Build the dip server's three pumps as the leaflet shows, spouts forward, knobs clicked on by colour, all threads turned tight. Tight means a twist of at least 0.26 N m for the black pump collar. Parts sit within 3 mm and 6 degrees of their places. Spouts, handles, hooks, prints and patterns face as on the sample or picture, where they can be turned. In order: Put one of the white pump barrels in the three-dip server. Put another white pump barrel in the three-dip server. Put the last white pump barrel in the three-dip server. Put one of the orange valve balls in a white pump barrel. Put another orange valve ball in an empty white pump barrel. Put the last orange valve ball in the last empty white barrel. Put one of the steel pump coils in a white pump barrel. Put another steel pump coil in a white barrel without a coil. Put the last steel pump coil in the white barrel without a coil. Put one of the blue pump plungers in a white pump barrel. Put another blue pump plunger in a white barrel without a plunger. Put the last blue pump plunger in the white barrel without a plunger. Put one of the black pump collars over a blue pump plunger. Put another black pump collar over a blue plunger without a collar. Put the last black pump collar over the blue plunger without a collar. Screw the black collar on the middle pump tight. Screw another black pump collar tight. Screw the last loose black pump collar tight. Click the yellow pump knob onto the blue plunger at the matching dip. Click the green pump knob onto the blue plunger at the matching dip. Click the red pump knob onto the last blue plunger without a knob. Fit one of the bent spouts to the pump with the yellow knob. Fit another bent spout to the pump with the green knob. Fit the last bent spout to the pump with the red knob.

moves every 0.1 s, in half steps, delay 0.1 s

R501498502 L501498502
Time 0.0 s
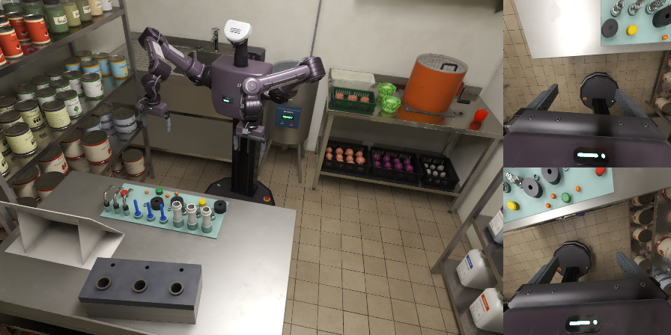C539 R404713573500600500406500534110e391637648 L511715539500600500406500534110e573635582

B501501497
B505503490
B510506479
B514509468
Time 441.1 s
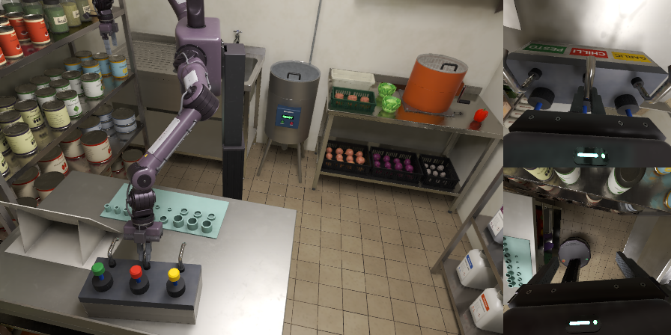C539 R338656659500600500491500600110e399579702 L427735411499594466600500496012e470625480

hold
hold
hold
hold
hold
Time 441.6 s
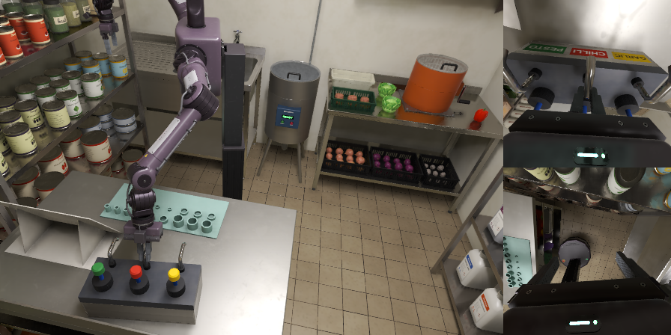C539 R338656660500600500491500600110e400579703 L427735411499594466600500496012e470625480

hold
hold
L503494501
L503482501
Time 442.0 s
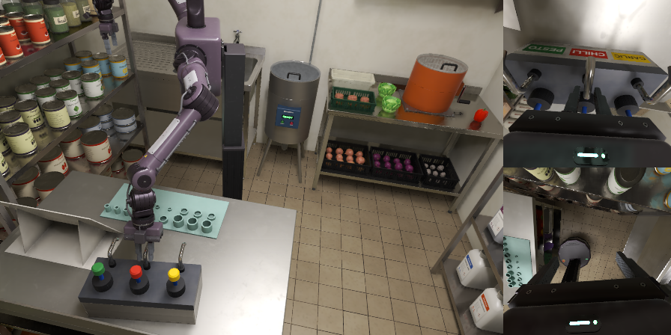C539 R338656659500600500491500600110e400579703 L428735411499594466600499496026e470625480

L501464504
L502436506
L502412508498500501514
L504402511e539484515
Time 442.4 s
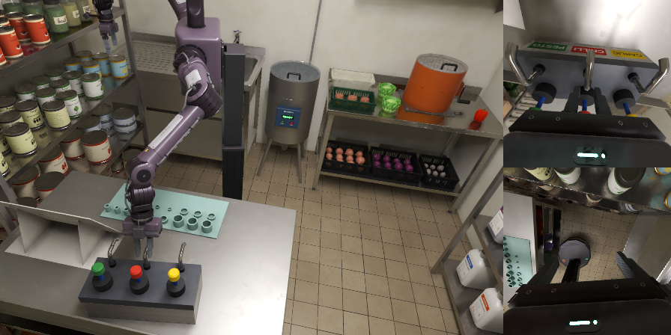C539 R338656659500600500491500600110e400579703 L427728412499594466600500496026e474623481

L503406516e532490513
L502424514e520494508
L501448510
L500474506
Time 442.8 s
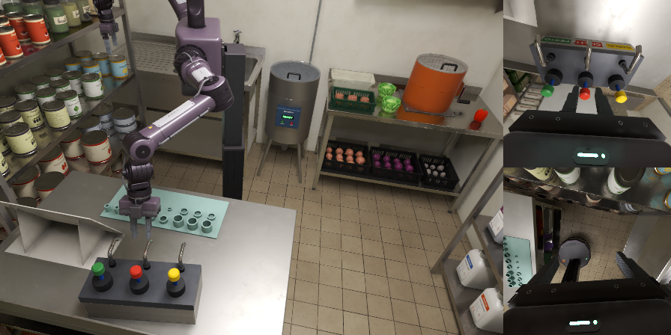C539 R338656660500600500491500600110e400579703 L428708414499594465600500496037e482620485

hold
L501500504
hold
hold
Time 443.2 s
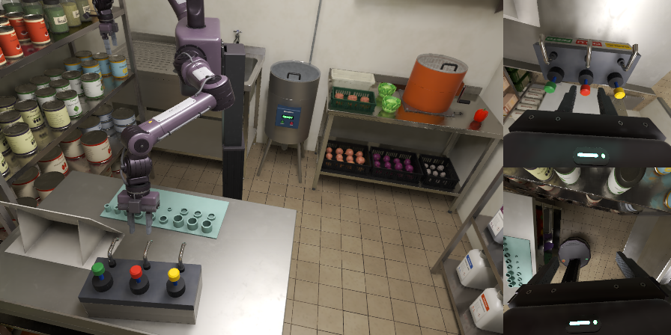C539 R338656659500600500491500600110e400579703 L428705415499594466600499496040e483619485

hold
hold
hold
hold
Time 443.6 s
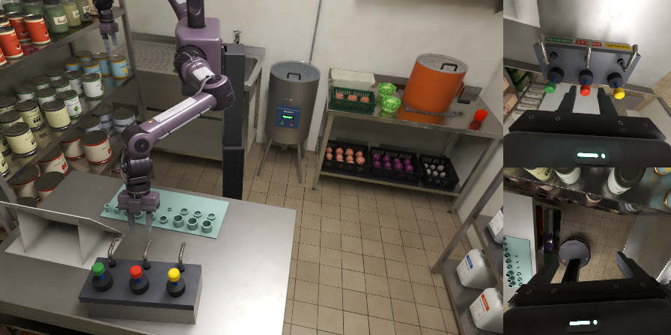C539 R338656660500600500491500600110e400579703 L428705415499594466600499496040e483619485

hold
hold
hold
hold
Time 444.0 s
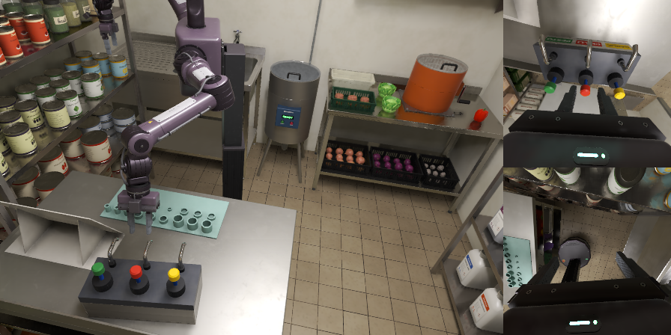C539 R338656659500600500491500600110e400579703 L428705415499594466600499496040e483619485

hold
hold
hold
hold
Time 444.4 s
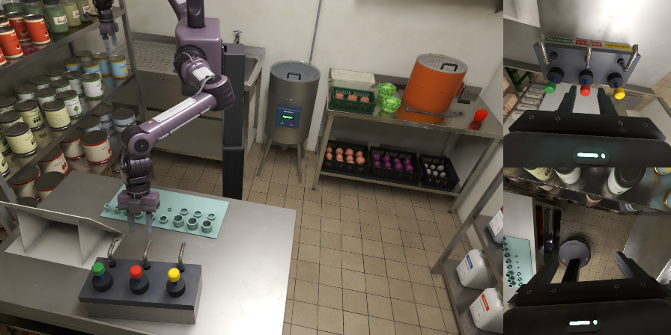C539 R338656659500600500491500600110e400579703 L428705415499594466600500496040e483619485

done
